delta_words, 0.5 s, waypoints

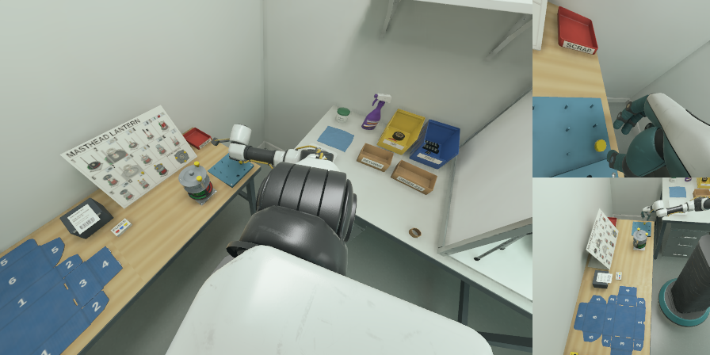R -141 652 627, 0 100 0, -26 0 97, 30, tips 15 24 124, 24 69 125, 6 70 125, -10 40 66, -21 40 59. Base. Head -69 54. Camera 1553, 0 81 59, 100 0 0

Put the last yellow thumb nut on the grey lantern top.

R right 1 down 72 away 6 ccw 1 close 1t500500500i500500500r500500499l500499501 B500500500 E500500
